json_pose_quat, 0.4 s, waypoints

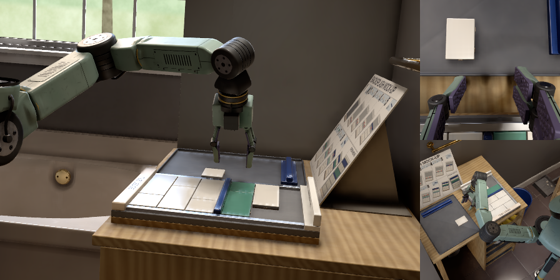R 750 67 77, 18 37 -91, 93 -36 4, 61. Base. Camera 378 -1171 360, 24 95 -19, 97 -23 7
{"arm": {"position": [0.750, 0.067, 0.077], "rotation": [0.102, -0.803, -0.558, -0.181], "gripper": 0.061}, "base": [0.000, 0.000, 0.000]}

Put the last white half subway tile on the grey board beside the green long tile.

{"arm": {"position": [0.731, 0.164, 0.054], "rotation": [0.098, -0.803, -0.559, -0.181]}}
